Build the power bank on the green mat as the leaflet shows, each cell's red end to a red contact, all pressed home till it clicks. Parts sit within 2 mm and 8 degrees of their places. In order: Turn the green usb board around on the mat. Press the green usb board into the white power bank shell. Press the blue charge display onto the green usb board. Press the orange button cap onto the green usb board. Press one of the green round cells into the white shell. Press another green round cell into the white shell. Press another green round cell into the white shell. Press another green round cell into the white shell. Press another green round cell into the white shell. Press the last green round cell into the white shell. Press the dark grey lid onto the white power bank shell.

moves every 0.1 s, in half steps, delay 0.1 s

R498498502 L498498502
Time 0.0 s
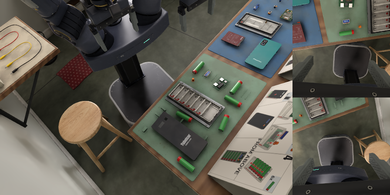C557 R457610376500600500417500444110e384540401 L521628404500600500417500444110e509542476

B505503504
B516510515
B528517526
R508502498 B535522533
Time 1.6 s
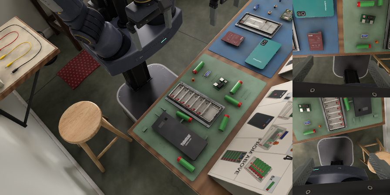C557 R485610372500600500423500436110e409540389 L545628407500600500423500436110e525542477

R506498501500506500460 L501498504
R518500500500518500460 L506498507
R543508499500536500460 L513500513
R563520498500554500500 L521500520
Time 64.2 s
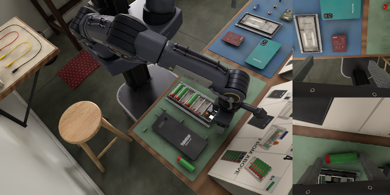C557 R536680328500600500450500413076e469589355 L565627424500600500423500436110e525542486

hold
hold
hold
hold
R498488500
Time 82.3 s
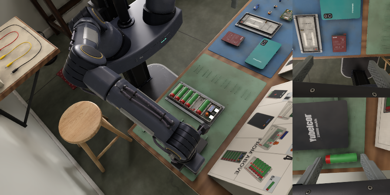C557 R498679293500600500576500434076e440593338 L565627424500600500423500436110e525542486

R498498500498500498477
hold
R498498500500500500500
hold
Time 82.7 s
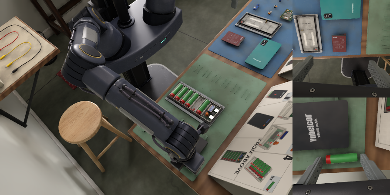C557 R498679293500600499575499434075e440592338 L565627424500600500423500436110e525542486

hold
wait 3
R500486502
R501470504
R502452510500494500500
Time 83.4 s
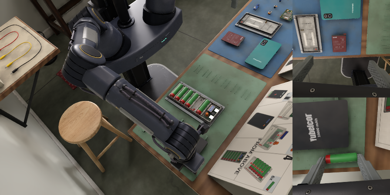C557 R498679293500600500576500434064e440592338 L565627424500600500423500436110e525542486

R503448522500484500500
R514462554500458500500
R526486589500430500500
R534496615500412500500e492472512
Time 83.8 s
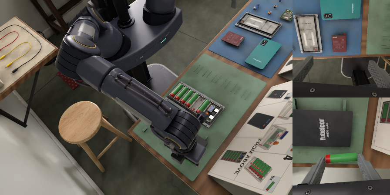C557 R500670298500600500584500446064e438585340 L565627424500600500423500436110e525542486

R535498623500404500500e498480511
R536498627500400500500e506484511
R536498625500402500500e514490509
R535498621500406500500
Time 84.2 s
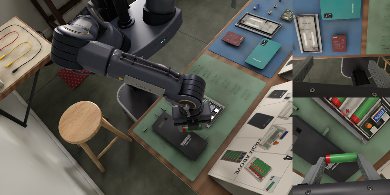C557 R508670324500600499599500513064e438580343 L565627424500600500423500436110e525542486

R533500613502412502500
R523500585502434502500
R512502544500464500500
R504504520500484498500
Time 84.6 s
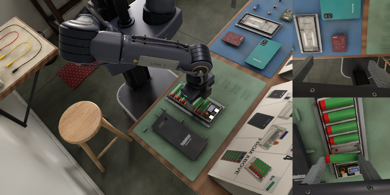C557 R514670346499600500573501568064e443579345 L565627424500600500423500436110e525542486

R499506506
R498504500
hold
hold
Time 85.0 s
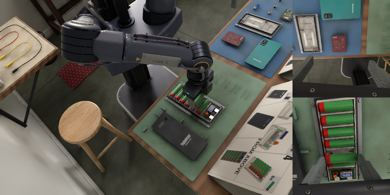C557 R515671349500600500568500574064e444579345 L565627424500600500423500436110e525542486

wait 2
R498504500
R496510501
R497516503
R498516502
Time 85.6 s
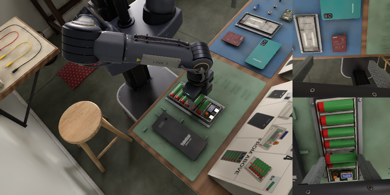C557 R515672349500600499568500573064e444580345 L565627424500600500423500436110e525542486

R498516500
R498516500
R498516502
R498518502
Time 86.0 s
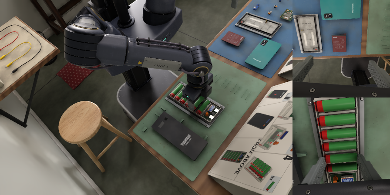C557 R515676349500600500568500573064e445582344 L565627424500600500423500436110e525542486

R498518500
R498514500
hold
R498512502
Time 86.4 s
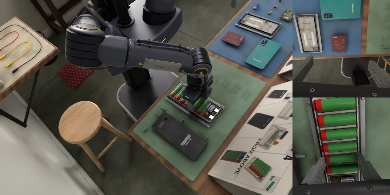C557 R515677349501600499568500573064e445582344 L565627424500600500423500436110e525542486

R498506502
R498500502
hold
hold
R498500502502500500512
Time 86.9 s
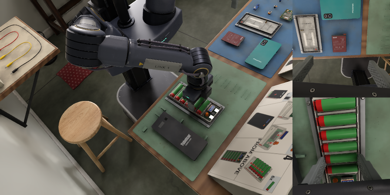C557 R515677349500600499568500573064e445582344 L565628424500600500423500436110e525542486

hold
hold
hold
R498498500500500500500
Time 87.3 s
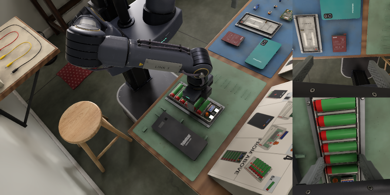C557 R515677349500600500568500573075e445582344 L565627424500600500423500436110e525542486

hold
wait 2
R498488500
R498474498500500500520
R494450493
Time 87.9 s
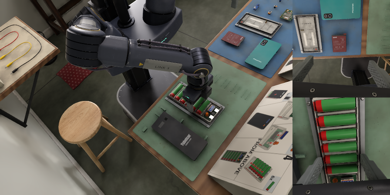C557 R515676349500600500568500573076e445582344 L565627424500600500423500436110e525542486

R486432483
R468438458
R450460433
R441482417
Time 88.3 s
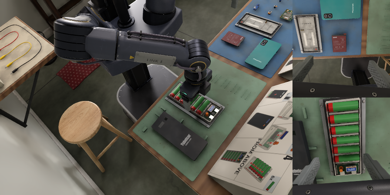C557 R512665344500600500568500573094e439576346 L565627424500600500423500436110e525542486

R437492409e445510481
R440498413
R447500428
R465502454
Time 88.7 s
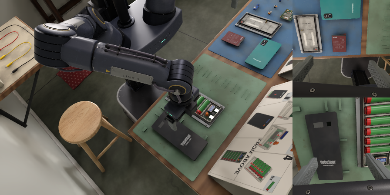C557 R499662325500600500568500573096e427577342 L565627424500600500423500436110e525542486

R482504475
R494504493
R498504498
hold
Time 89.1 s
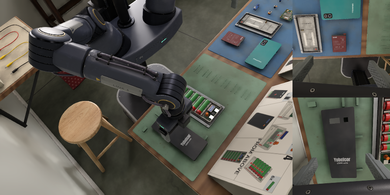C557 R495663319500600500568500573096e424578341 L565627424500600500423500436110e525542486

hold
hold
R499506504502500498500
R499516504505500495500
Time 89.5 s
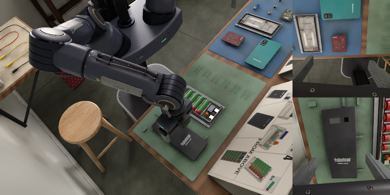C557 R494664319500600500568500573096e424578341 L565627424500600500423500436110e525542486

R499536504508498492500
R498552502510498490500
R497560503507500492500
R497558503503500497500
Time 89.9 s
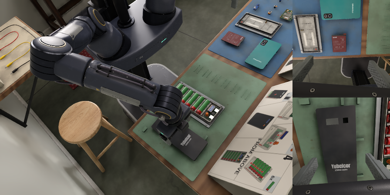C557 R494673319506600506567491574096e422583339 L565627424500600500423500436110e525542486

R498542502
R500524500
R500508502
hold
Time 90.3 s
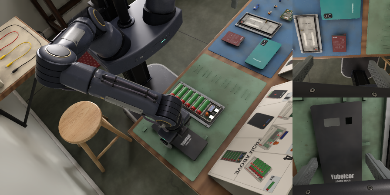C557 R494681319506600507567490574096e423588336 L565627424500600500423500436110e525542486

hold
R498498500500502498472
hold
R498498500500500500500
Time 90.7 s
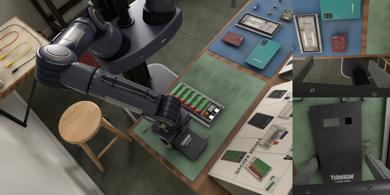C557 R494681319507599507567490573096e423588336 L565627424500600500423500436110e525542486

hold
hold
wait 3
R498486502
R498472502
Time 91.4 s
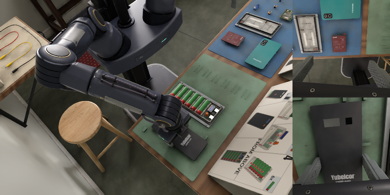C557 R494681319507600507567490573079e423588336 L565627424500600500423500436110e525542486

R501456504500504500500
R502450508500514502500
R508462517501542504500
R512484528501570506500
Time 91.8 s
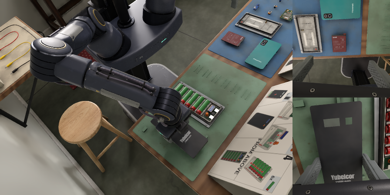C557 R495672320507600507573490567079e422583338 L565627424500600500423500436110e525542486

R518496535502590508500e528476516
R519498539502600508500e533474519
R519498541500604508500e538472522
R519498539499604506500
